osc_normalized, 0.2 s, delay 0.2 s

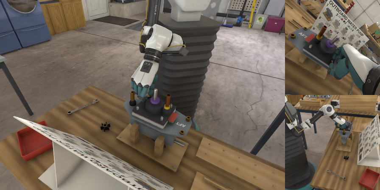R 444 -343 193, 1 0 -100, 75 -66 1, 7, tips 18 31 106, 18 63 107, 6 43 74, -9 40 66, -21 40 59. Base. Camera 890 -466 562, -77 18 -61, 22 98 1

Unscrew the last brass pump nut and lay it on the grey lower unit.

[0.002, 0.010, -0.001, -0.007, -0.008, -0.407, 0.98, 0.002, 0.033, 0.000, 0.001, -0.030, 0.001, 0.000, 0.000, 0.000, 0.000, 0.000, 0.000, 0.000, 0.000, 0.000, 0.000, 0.000, 0.000]
